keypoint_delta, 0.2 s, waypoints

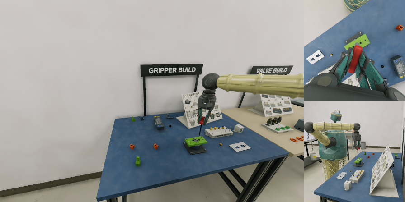R 304 342 515, 0 100 -1, -81 1 59, 19. Base. Camera 559, 0 39 92, 100 0 0

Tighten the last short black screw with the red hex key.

R496499499488500518511500480 B500500500
